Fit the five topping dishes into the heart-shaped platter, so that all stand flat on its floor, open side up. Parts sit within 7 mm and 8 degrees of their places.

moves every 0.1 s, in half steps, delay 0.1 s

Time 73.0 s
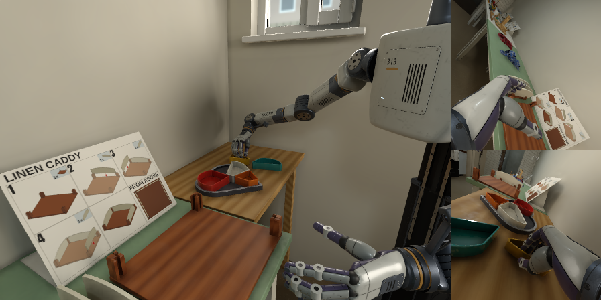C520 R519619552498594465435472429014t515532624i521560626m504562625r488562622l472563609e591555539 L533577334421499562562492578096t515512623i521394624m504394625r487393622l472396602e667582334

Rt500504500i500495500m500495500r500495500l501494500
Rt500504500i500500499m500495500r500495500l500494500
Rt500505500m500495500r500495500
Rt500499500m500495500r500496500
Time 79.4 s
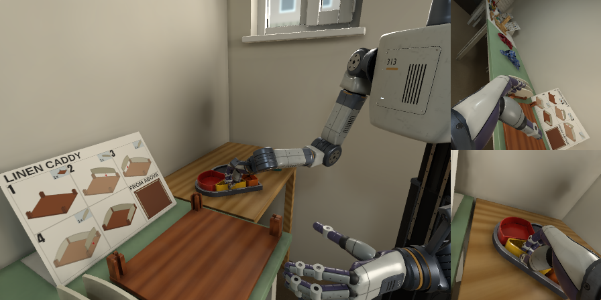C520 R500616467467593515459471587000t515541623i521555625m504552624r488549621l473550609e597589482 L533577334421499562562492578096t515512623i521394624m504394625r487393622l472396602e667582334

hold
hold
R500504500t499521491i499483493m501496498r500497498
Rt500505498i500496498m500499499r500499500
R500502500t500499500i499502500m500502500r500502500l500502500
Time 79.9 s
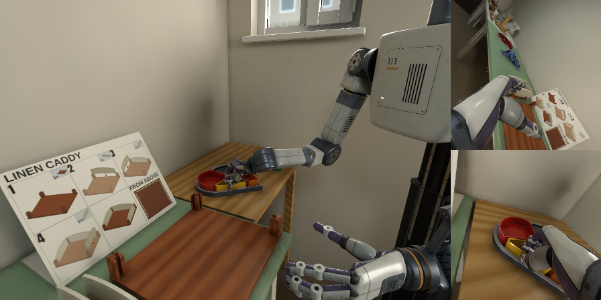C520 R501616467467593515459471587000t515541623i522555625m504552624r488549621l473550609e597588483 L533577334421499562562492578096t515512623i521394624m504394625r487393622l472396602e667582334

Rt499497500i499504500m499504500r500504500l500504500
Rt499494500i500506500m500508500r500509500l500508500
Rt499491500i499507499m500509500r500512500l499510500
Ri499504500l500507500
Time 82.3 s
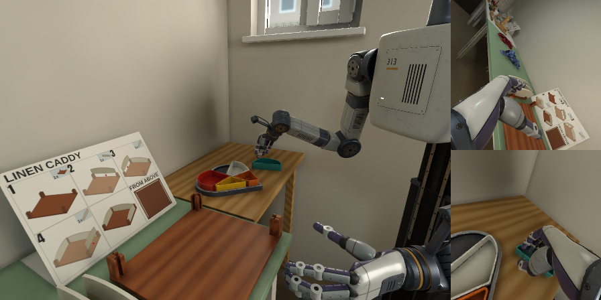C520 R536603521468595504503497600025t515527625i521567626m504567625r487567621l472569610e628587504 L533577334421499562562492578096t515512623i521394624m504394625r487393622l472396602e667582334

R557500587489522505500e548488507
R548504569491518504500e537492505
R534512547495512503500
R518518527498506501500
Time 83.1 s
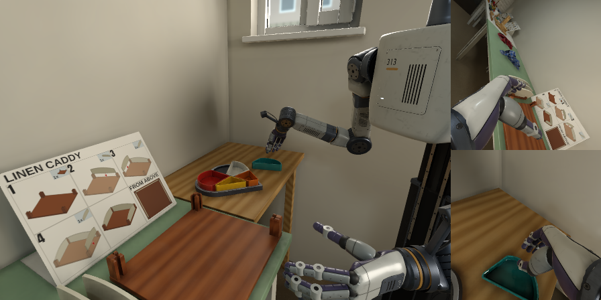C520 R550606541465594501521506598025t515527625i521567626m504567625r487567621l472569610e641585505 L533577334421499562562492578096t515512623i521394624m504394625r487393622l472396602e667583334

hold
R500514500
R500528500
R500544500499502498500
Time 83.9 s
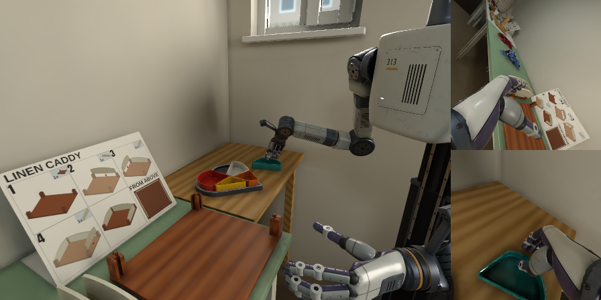C520 R550617541466594501521507597025t515527625i521567626m504567625r487567621l472569610e642586502 L533577334421499562562492578096t515512623i521394624m504394625r487393622l472396602e667583334

hold
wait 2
R500500500t500507500i500494500m500495500r500496500l500494500
hold
Rt500507500i500494500m500495500r500496500l500494500
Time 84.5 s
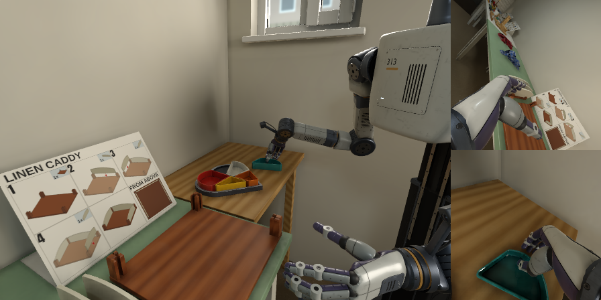C520 R550618541466594501521507597023t515528625i521566626m504566625r487566621l472568610e642586502 L533577334421499562562492578096t515512623i521394624m504394625r487393622l472396602e667582334

Rt500506500i500494500m500495500r500495500l500494500
Rt500506500i500494500m500495500l500494500
Rt500506500i500494500m500495500r500495500l500494500
Rt500506500i500493500m500495500r500495500l500494500
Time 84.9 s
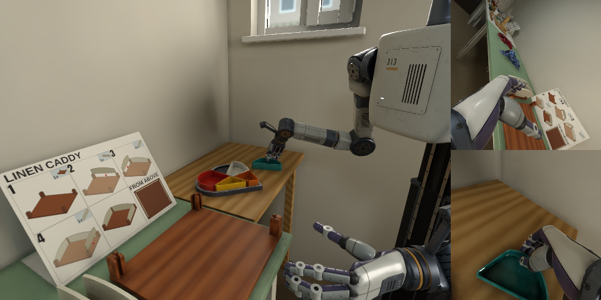C520 R550618541466594501521507597007t515537625i521558626m504559626r487560621l472560610e642586502 L533577334421499562562492578096t515512623i521394624m504394625r487393622l472396602e667582334

Rt500502500m500495500r500495500l500495500
R500494500i500498499m500495500r500495500
R500484500t502517494i499490496m500497498r500492500l500496499
R498464501t504532485i498484492m500495496
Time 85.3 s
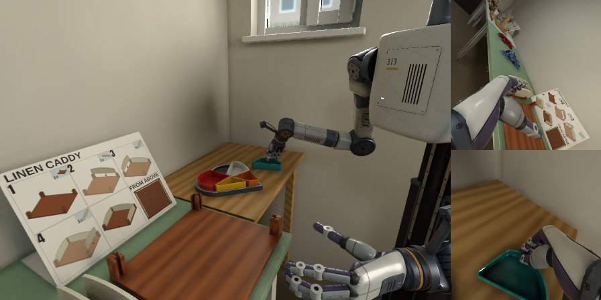C520 R550618541466594501521507597001t515538626i521554627m504554626r487554621l472553610e642586502 L533577334421499562562492578096t515512623i521394624m504394625r487393622l472396602e667582334

R498442501t506543475i498480489m500493494
R491432497500492500500t507541476r502494497e485494524
R476436489500482500500t507540478i500476489m501490496r502493497l500498500e481490534
R456454484500468500500t506538479e478488539
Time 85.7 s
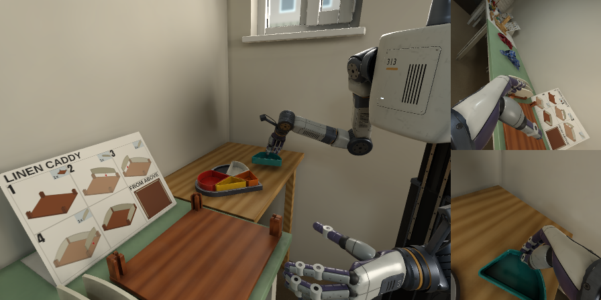C520 R549608541466594501520506598000t514542624i521554626m503554624r487549622l472551609e640585504 L533577334421499562562492578096t515512623i521394624m504394625r487393622l472396602e667582334

R433476475500454500500i497475488r501495498e473488542
R420492469498444501500e470486546
R414496468499440503500e467484548
R411498467499438503500t505540477m501492495e463480549
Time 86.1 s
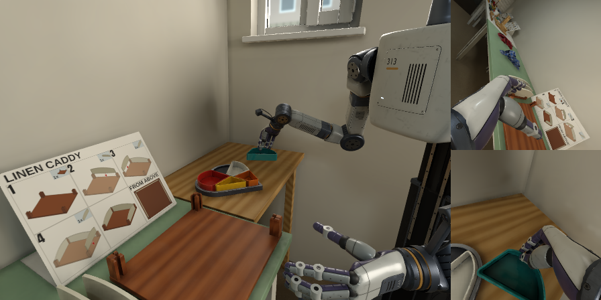C520 R537602536467594491492506599000t515541625i522553626m504552625r488548622l472549609e635583513 L533577334421499562562492578096t515512623i521394624m504394625r487393622l472396602e667582334

R411498467499438503500e455476549
R410498466498438501500e448474548
R410498466498438501500e443470547
R409498467499438503500e436468545
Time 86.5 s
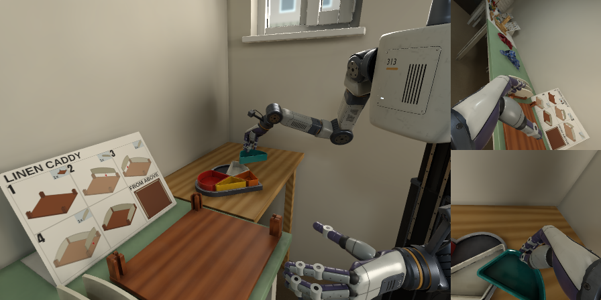C520 R520602529473594478452506587000t515541625i522553626m505553625r488548622l472549609e626578522 L533577334421499562562492578096t515512623i521394624m504394625r487393622l472396602e667582334

R410498466499438503500
R409498464499438503500
R409498464498438501500
R409498467498440501500
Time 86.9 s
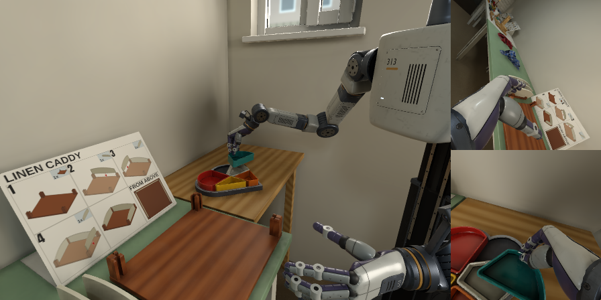C520 R503602521484594469420506560000t515541625i522553626m505553625r488548622l472549609e612572530 L533577334421499562562492578096t515512623i521394624m504394625r487393622l472396602e667582334

R411498467498442501500
R421498471499448503500
R440498477499458503500
R463500484499474503500
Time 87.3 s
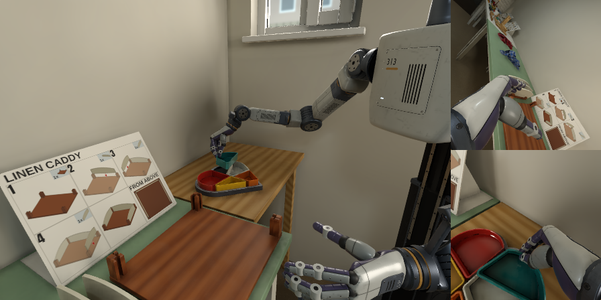C520 R486602515497594465403506524000t515541625i522553626m505553625r488548622l472549609e594565531 L533577334421499562562492578096t515512623i521394624m504394625r487393622l472396602e667582334

R483504492500488500500
R495506496
R500504500
hold
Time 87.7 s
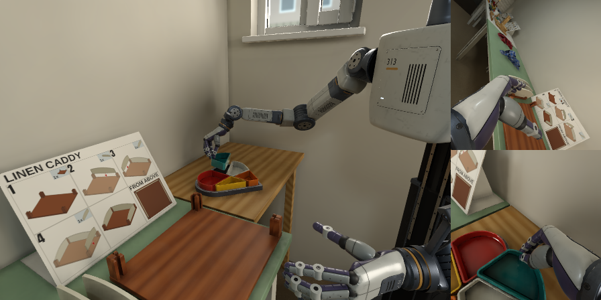C520 R481603513501594465401505512000t515541625i522553626m505553625r488548622l472549609e587564529 L533577334421499562562492578096t515512623i521394624m504394625r487393622l472396602e667582334

hold
hold
R500500500501500497500t506540478m500492497
R500506500500500493500
R498510501500500488500
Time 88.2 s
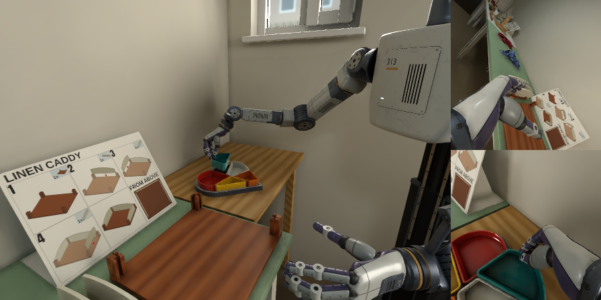C520 R481603513501594465401506513000t515541625i522553626m505553625r488548622l472549609e587564529 L533577334421499562562492578096t515512623i521394624m504394625r487393622l472396602e667582334

R498510501501500487500
R498510501501500487500
R500510500502500489500
R501510502
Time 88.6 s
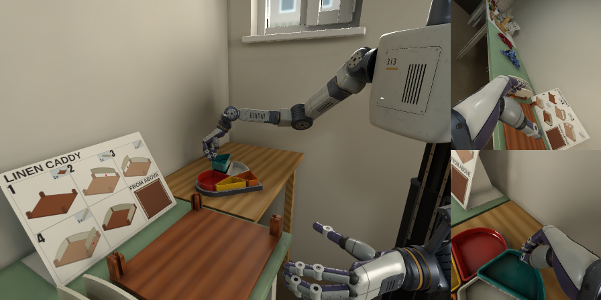C520 R481606513508593465402513513000t515541625i522553626m505553625r488548622l472549609e584563528 L533577334421499562562492578096t515512623i521394624m504394625r487393622l472396602e667582334

R500510500
R502512499
R502512499
R500512500
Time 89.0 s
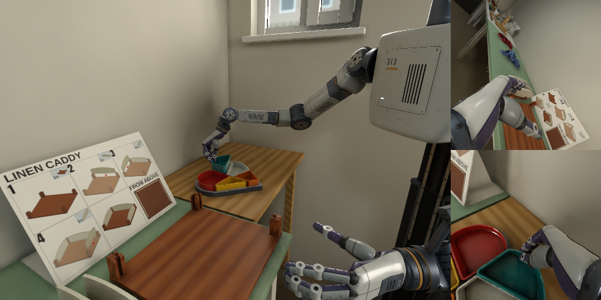C520 R482608513511593466402516513000t515541625i522553626m505553625r488548622l472549609e583563527 L533577334421499562562492578096t515512623i521394624m504394625r487393622l472396602e667582334

R500510500
R500510500
R500510500
R500512500
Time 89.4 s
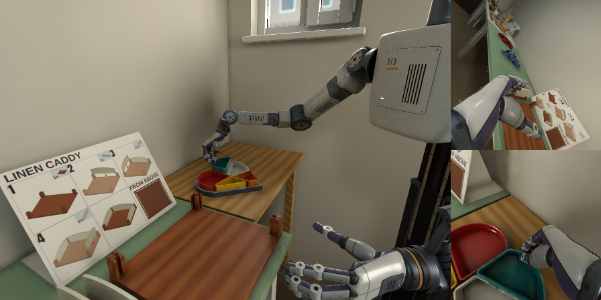C520 R482611513511593466402516513000t515541625i522553626m505553625r488548622l472549609e583564526 L533577334421499562562492578096t515512623i521394624m504394625r487393622l472396602e667582334

R500512500
R500512500
R500510500
R500510500
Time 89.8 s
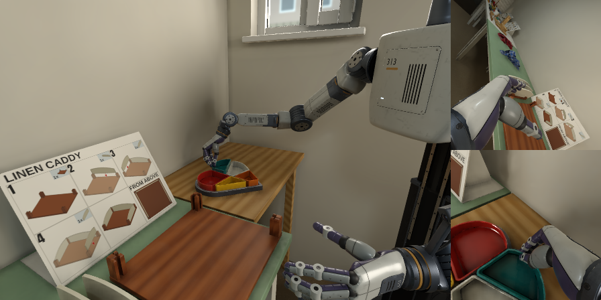C520 R482613513511593466402516513000t515541625i522553626m505553625r488548622l472549609e583564526 L533577334421499562562492578096t515512623i521394624m504394625r487393622l472396602e667582334

R500510500
R502512499
R502508499
R500504500
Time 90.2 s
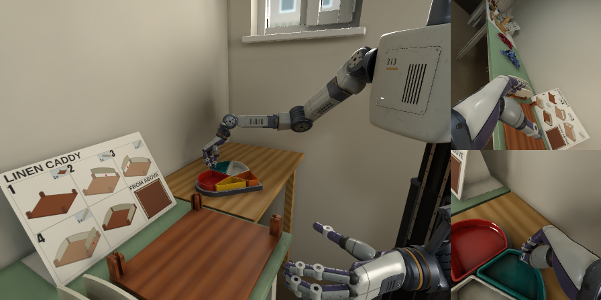C520 R482616513511593466402516513000t515541625i522553626m505553625r488548622l472549609e583565525 L533577334421499562562492578096t515512623i521394624m504394625r487393622l472396602e667582334

hold
hold
Rt504531485i497481491m500494497
R500502500t501511497i499493498m500498499r500499499
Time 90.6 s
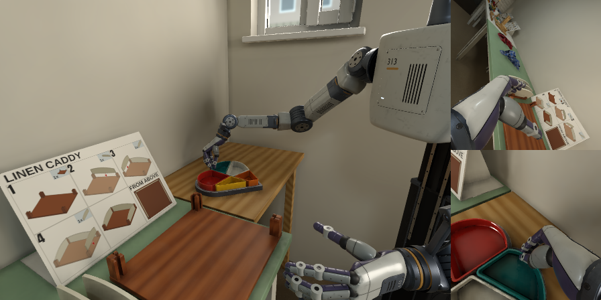C520 R482616513510593466402516513000t515541625i522553626m505553625r488548622l472549609e583565525 L533577334421499562562492578096t515512623i521394624m504394625r487393622l472396602e667582334

R500500500t500499500i499501500m500501500r500501500l500501500
R502498499t499497500i499503500m500504500r500504500l500504500
R502492499t500496499i500506500m500505500r500505500l500505500
R500484500t500490499i500513500m500511500r500516501l499514500
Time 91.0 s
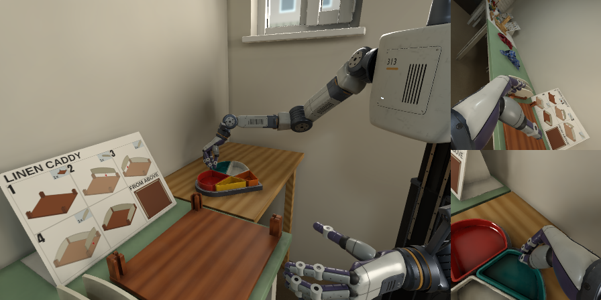C520 R482615513511593466402516513001t516538626i522554627m505554625r488549621l472550609e583565525 L533577334421499562562492578096t515512623i521394624m504394625r487393622l472396602e667582334

R500468500t500491498i500510497m500507500r500513500l500510500
R502454499t499498499i499505497m500501500r500506500l499507500
R514446493500504500500t499491500i499511499m500509500r500510500l500512501
R527442487500506500500t500480501i499521501m500519500r500517500l500521501
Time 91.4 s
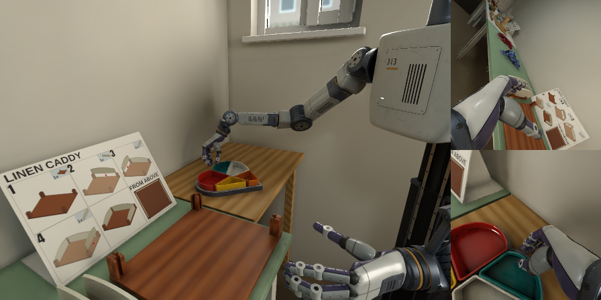C520 R482610513511593466402516513018t515530624i522563624m505563625r487563622l472562609e583563527 L533577334421499562562492578096t515512623i521394624m504394625r487393622l472396602e667582334

R548442475500510500500m500518500l500518501
R565440467500512500500t500486500i500512500m500514500r500512500l501514499
R576442459500514500500r500508500l501507499
R578440458500514500500
